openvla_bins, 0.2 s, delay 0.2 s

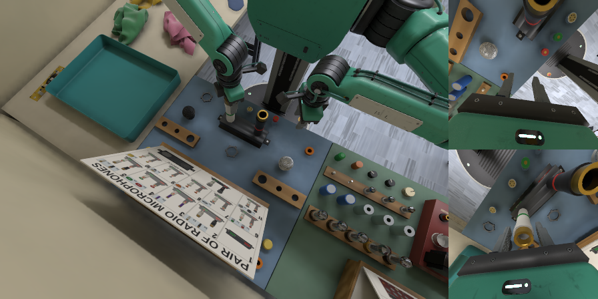R 19 -158 686, 3 34 94, 38 87 -33, 53. L 247 -99 660, 4 33 94, 4 -94 33, 40. Base. Camera 745, -4 -33 -94

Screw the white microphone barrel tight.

128 128 128 126 99 48 124 128 128 128 128 128 128 94 128 128 128
